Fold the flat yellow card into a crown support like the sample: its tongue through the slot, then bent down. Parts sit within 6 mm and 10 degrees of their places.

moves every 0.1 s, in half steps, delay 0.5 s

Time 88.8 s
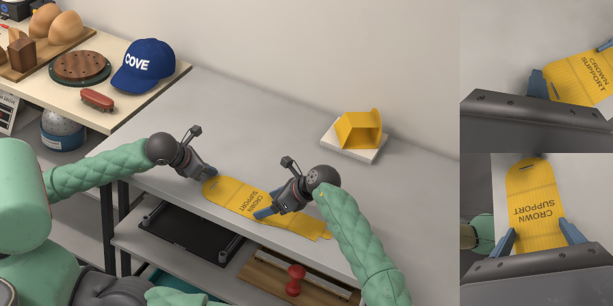C538 R544811584441573534550500586087e598769441 L510811616568564536547500412000e365839606

L520456486
L524456484
L525462482e545482499
L521468484
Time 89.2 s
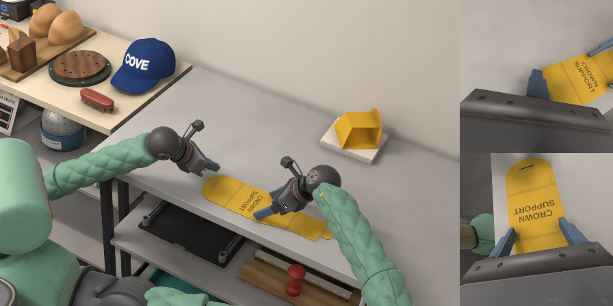C538 R544811584441573534550500586087e598769441 L511805615568564536547500412000e367836607

L502476497499500502500
L480484511498500503500
L452508514496500507500
L434532510494500510500
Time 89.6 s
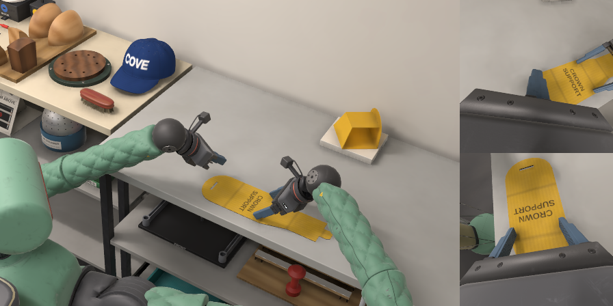C538 R544811584441573534550500586087e598769441 L516797613568564536547500412000e373830609

L425556493493500512500
L432564474495500513500
L450558463496500511500
L468540467496500507500
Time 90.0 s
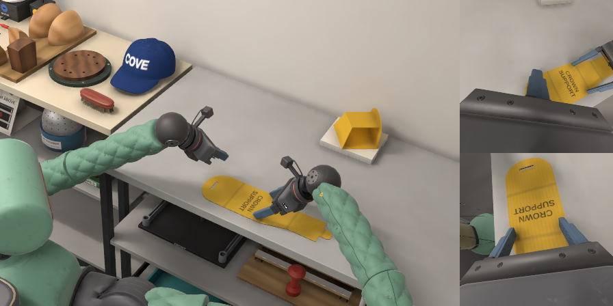C538 R544811584441573534550500586087e598769441 L515793613567566535547500412000e377827609

L484522479
L492510490
hold
hold
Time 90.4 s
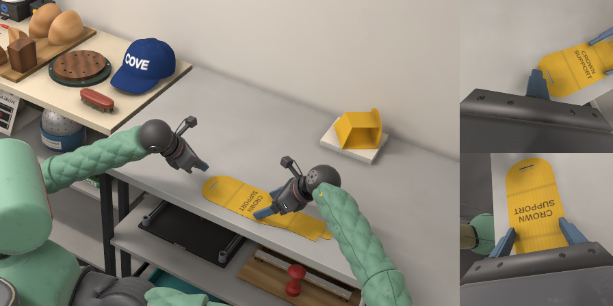C538 R544811584441573534550500586087e598769441 L502805611561573532547500412000e365832610

hold
L506496506501500498500
L514494515503500495500
L527494530505500491500
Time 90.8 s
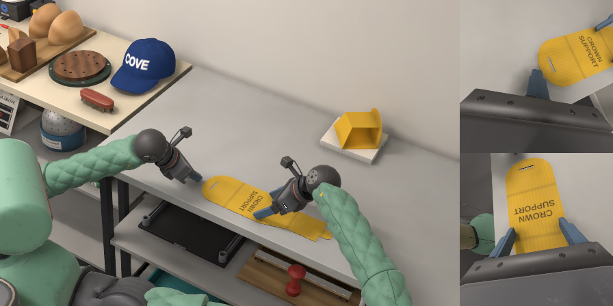C538 R544811584441573534550500586087e598769441 L499810607559574531547499412000e362836608

L534494536507498488500e517510491
L536498537508498486500e516514489
L532502533507500488500e511516490
L520506521505500491500
L513508510503500495500
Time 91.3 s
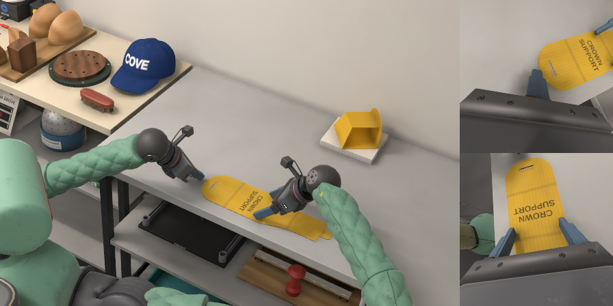C538 R544811584441573534550500586087e598769441 L501809610561573532547500412000e362836608

L506506501
L502506497
L501502491
L503502488
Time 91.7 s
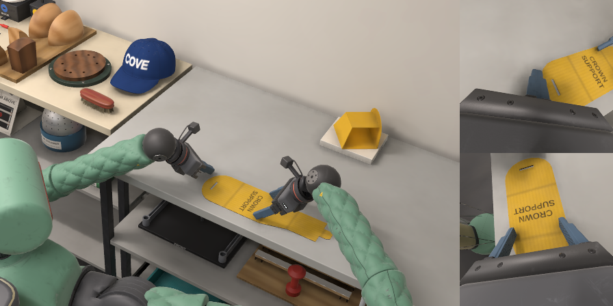C538 R544811584441573534550500586087e598769441 L508810617566566535547500412000e364838607

L504502486
L504502489
hold
L502502492
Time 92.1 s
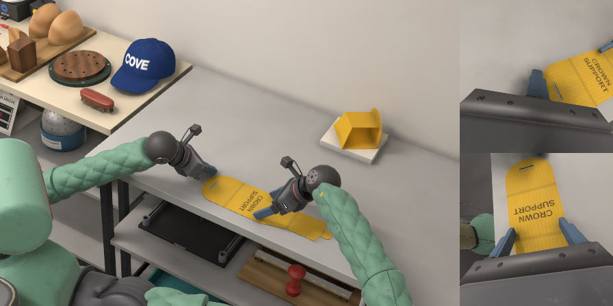C538 R544811584441573534550500586087e598769441 L510811618567564536547500412000e365839606

hold
hold
L504500493
L504496493
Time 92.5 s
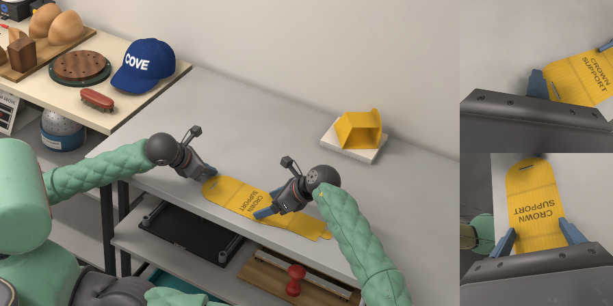C538 R544811584441573534550500586087e598769441 L510811617567564537548501412000e365839606

L504494493
L503490495
L501484494
L500478496
L503470495
L507464492
L512458488
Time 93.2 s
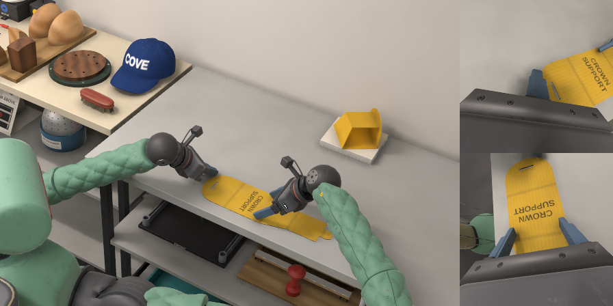C538 R544811584441573534550500586087e598770440 L510811616567565537548501412000e366839606

L515456486
L522454483
L527456479
L528462480
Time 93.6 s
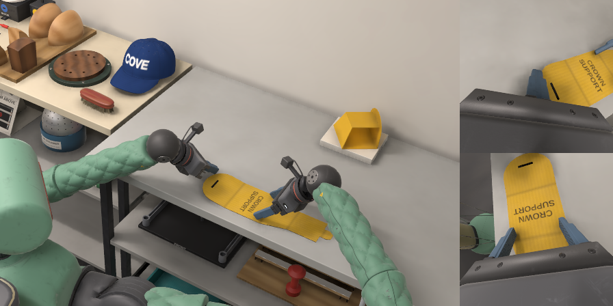C538 R544811584441573534550500586087e598769440 L511808616567565537548501412000e367837607

L523470481
L506478494
L483486506498502503500
L452506514496500507500
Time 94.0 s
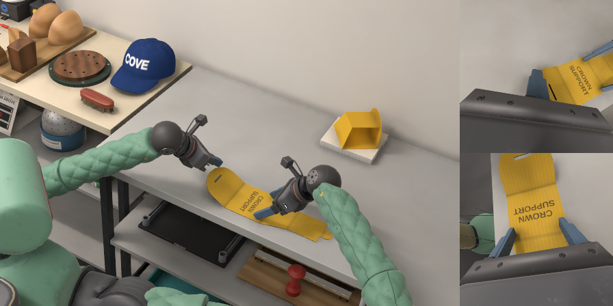C538 R544811584441573534550500586087e598769440 L514800615567565537548501412000e372832609

L431528510494500510500
L425554493493500512500
L432564474493500512500e453544489
L450560463494500510500
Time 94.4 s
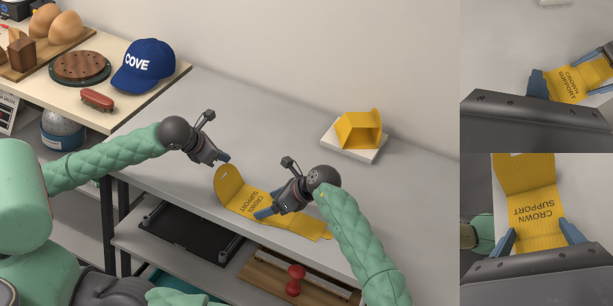C538 R544811584441573534550500586087e598769441 L518794612567565537548501412000e378827609

L468542467496500507500
L485522477
L493508489
hold
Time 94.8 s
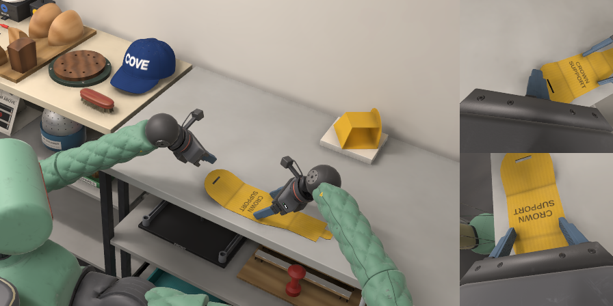C538 R544811584441573534550500586087e598769441 L507799614563570534547500412000e368830610

L497498501
hold
L498498499
hold
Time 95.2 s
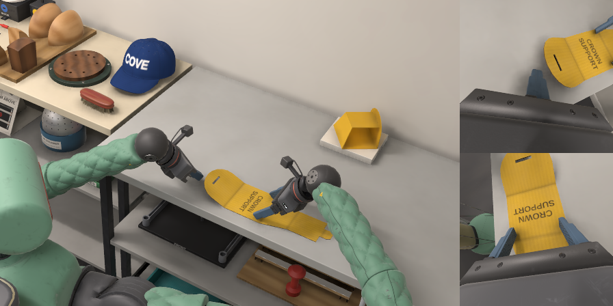C538 R544811584441573534550500586087e598769441 L500809608559574532547500412000e363836608

hold
L505498491
L514498485
L524492479
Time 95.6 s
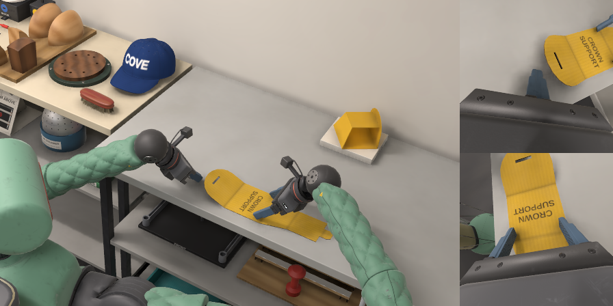C538 R544811584441573534550500586087e598769441 L499810607559574532547500412000e363836608

L529480475502500497500
L536458470504500493500
L540442468505500491500
L549440459506500490500
L557452455505500487500
L563476449504500489500
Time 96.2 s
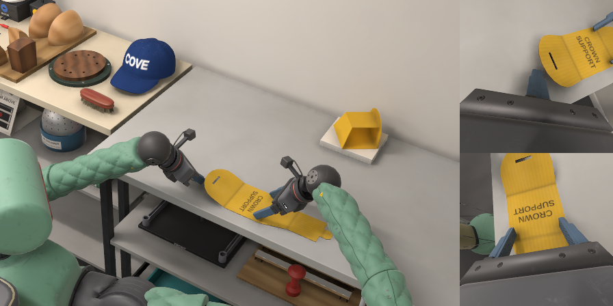C538 R544811584441573534550500586087e598769441 L502810605559574532547500412000e366836608

L564498447505500491500e564510475
L557522447
L542542453502502497500
L525550461
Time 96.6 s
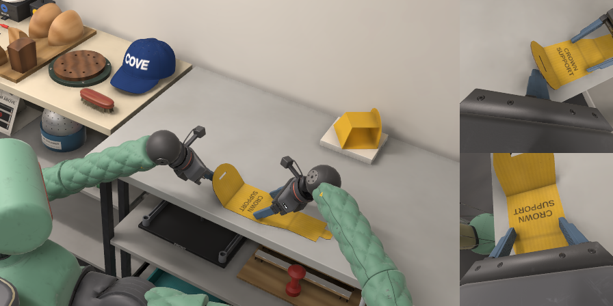C538 R544811584441573534550500586087e598769441 L511800599563570534547501412000e376831608

L511546474
L503530483
L497520489
hold
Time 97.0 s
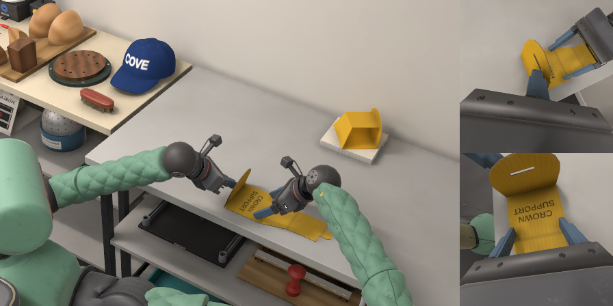C538 R544811584441573534550500586087e598769441 L524799589567565536548501412000e388832604

hold
hold
hold
hold
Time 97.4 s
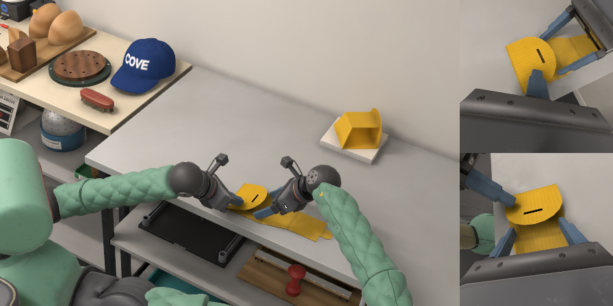C538 R544811584441573534550500586087e598769441 L528809583567564536547500412000e389837601

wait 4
L497498498
L492496490
L484494479
L476492462
L472494453499500502500
L479496457
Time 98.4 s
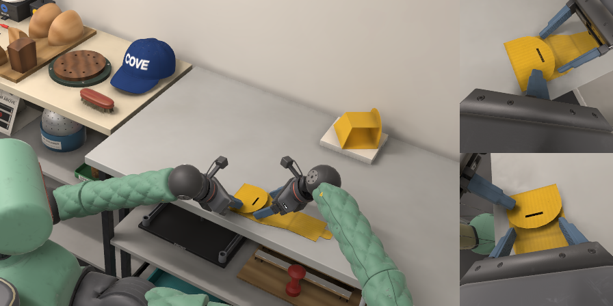C538 R544811584441573534550500586087e598769441 L527810582568564536547500412000e389838600

L492496474498500503500
L508500498
L522502518499500502500
L527504532499500502500
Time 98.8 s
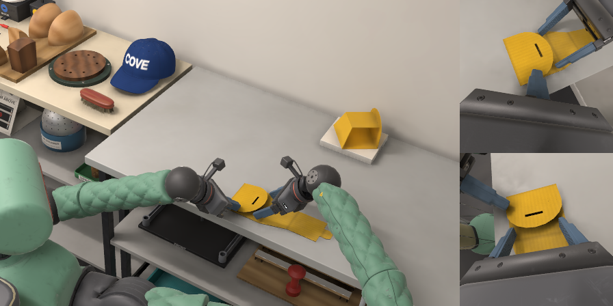C538 R544811584441573534550500586087e598769441 L525809579568564536547500412000e389838600

L522504534499500502500
L514506524
L506506513
R498498499500500500500 L502506504
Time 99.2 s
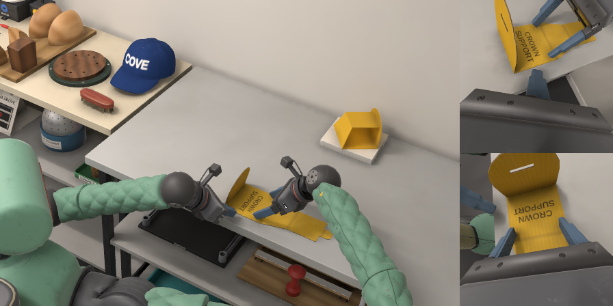C538 R544811584441573534550500586087e598769441 L523809573566566535547500412000e390838600

R503490495 L500508500
R520478486502500501500
R539468474503498502500
R562472462502498504500
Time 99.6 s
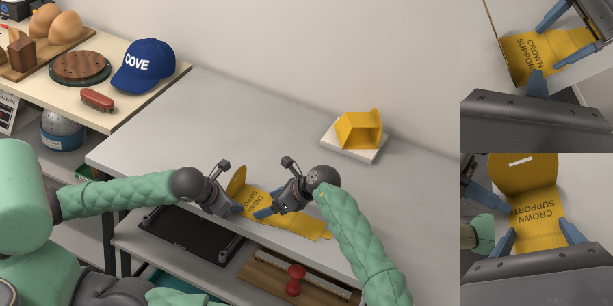C538 R544811584441573534550500586087e598769441 L528811580565567535547500412000e391837600

R580478452501500503500 L498508499
R584492448e488568461
R583500449500500500500
R574510453
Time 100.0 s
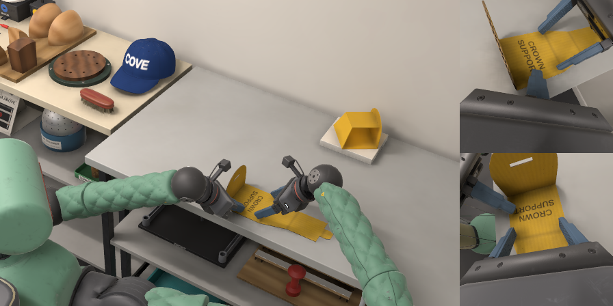C538 R545810583441573535550500586087e598771439 L528811580566566535547500412000e391837600

R567514458
R548516470
R533514480
R516512489
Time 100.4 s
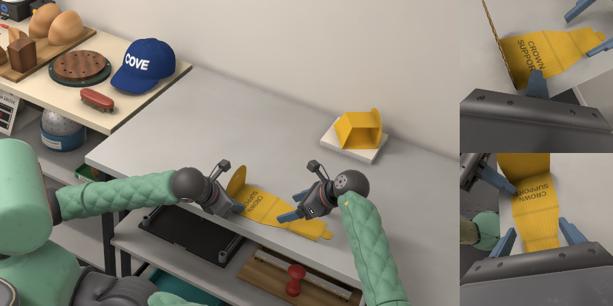C538 R561806574439571535550500587087e596786430 L528811580566566535547500412000e391838600

R506510494
hold
R498502499
hold
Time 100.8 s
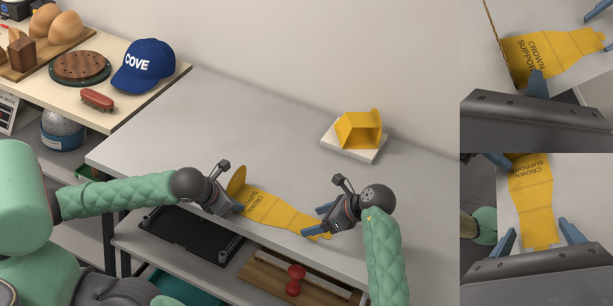C538 R574809566439571535550500587087e593797425 L528811580566566535547500412000e391838600

hold
R497498498500500500491
hold
hold
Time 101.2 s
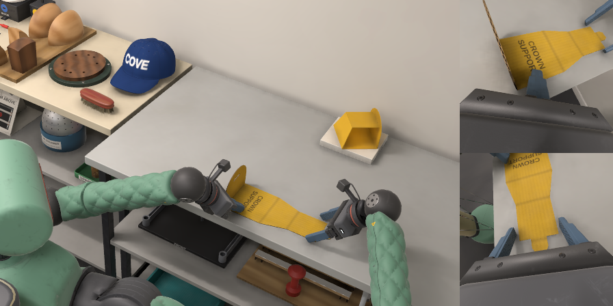C538 R577812565439571535550500587087e592799424 L528811580566566535547500412000e391838600

L498506499
R497498498500500500497
R496494500499500495500
R496488500494500490500
R495476501490500482500 L499504497
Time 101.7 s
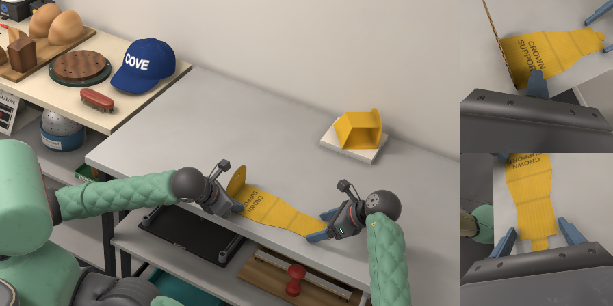C538 R577812565439571535550500587079e592799424 L528811580566566535547500412000e391838600

R492470502486500476500
R491464504483500469500
R489464503483500467500
R485464505483500467500
R483468506482500468500
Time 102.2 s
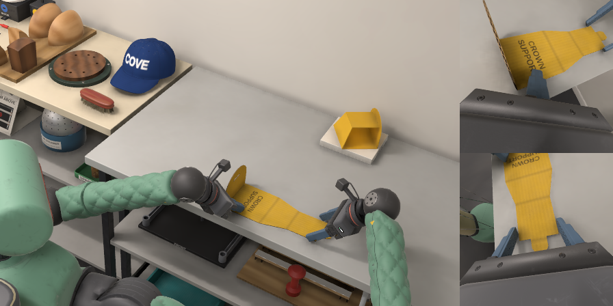C538 R577811565441573534550500587079e593797424 L528811580566566535547500412000e391838600

R482468508482500468500
R479470508482500468500
R479468508481500466500
R478470510481500466500
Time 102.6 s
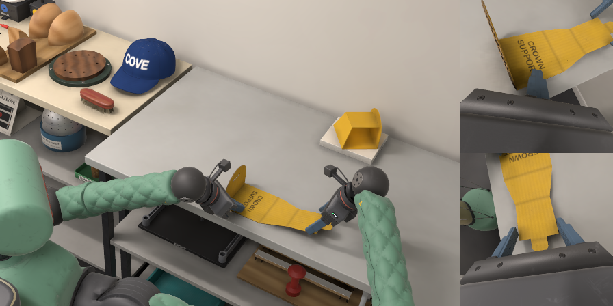C538 R576805566457587525550500587079e596787430 L528811580566566535547500412000e391838600

R475470511481500466500
R474472513482498468500e495412564
R471474513482498468500e492418569
R471478513480500467500e487412574 L498504499499500502500
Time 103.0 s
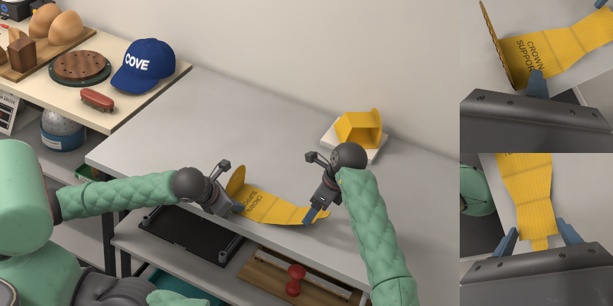C538 R573799567478597512550500587079e598772438 L528811580566566535547500412000e391838600

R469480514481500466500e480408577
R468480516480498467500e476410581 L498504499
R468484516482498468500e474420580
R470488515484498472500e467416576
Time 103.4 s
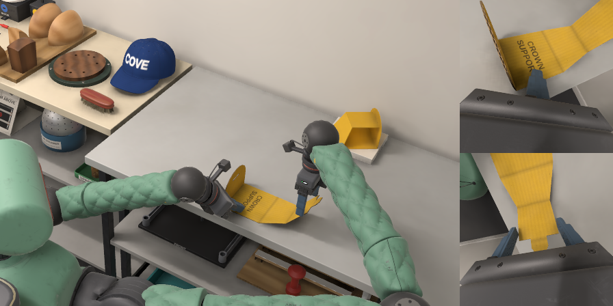C538 R569794570502600499550500587079e597754448 L528811580566566535547500412000e391837600

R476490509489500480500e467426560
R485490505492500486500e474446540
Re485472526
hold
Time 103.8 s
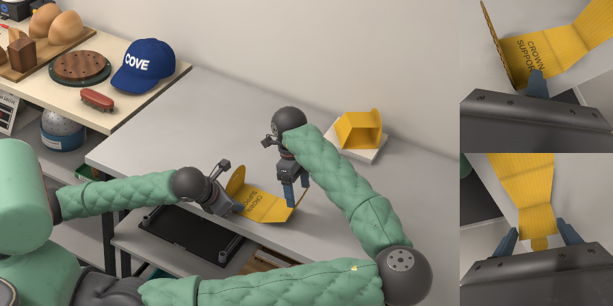C538 R563791573526596486550500587079e594736463 L528811580566567535547500412000e391837600

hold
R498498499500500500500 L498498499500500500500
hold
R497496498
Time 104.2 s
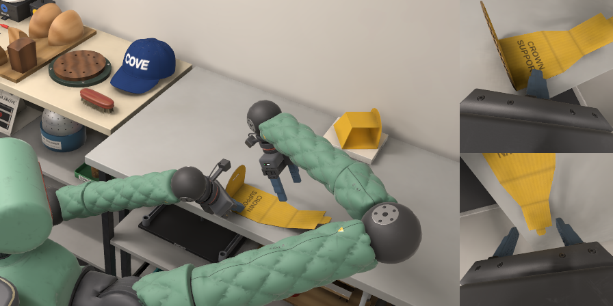C538 R559789575540589477550500587076e587721474 L528811580566567535547500412000e391837600

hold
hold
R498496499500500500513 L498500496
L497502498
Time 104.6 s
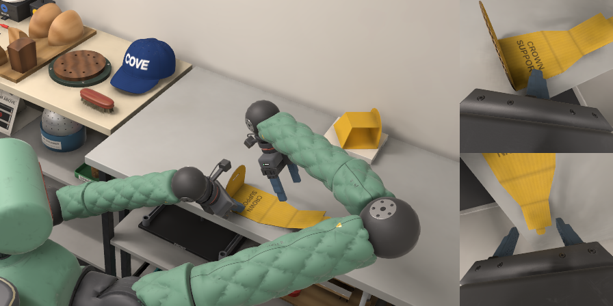C538 R559789575541588477549500587076e587720474 L528811580566567535547500412000e391837600

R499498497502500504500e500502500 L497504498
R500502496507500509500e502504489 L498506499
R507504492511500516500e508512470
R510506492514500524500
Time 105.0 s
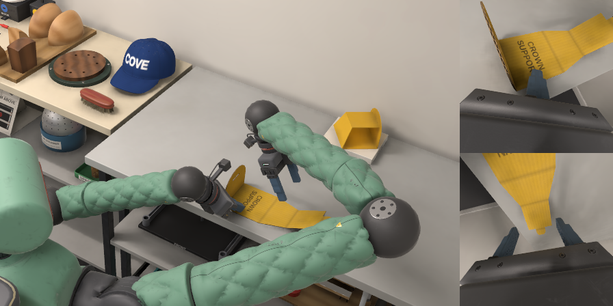C538 R559789575541588477549500587076e587719474 L528811580566567535547500412000e391837600

R515508490518500529500
R515510490518500532500
R513510489518500532500
R512510491518500532500
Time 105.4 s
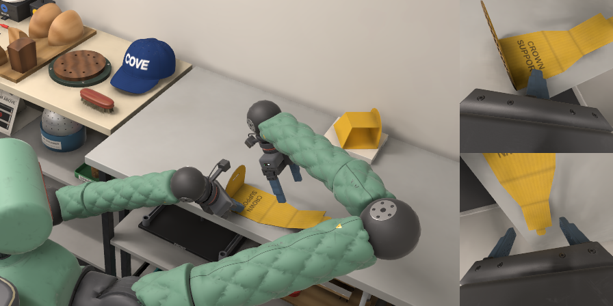C538 R559789575539590478550500587089e587720472 L528811580566566535547500412000e391837600

R512508491520500533500
R513506489519500534500
R513506489519500534500
R512506491520500533500
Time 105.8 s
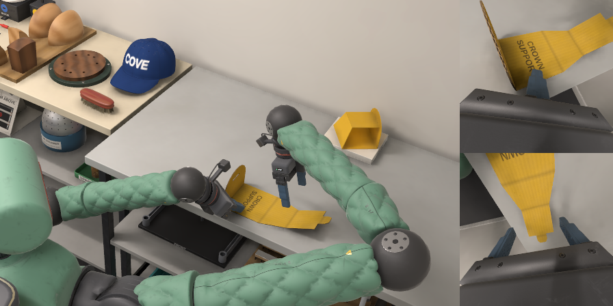C538 R562792574521597489550499587089e592730461 L528811580566566535547500412000e391837600

R510510492518500532500
R507512492518500532500
R503514495518500532500
R503516495518500532500
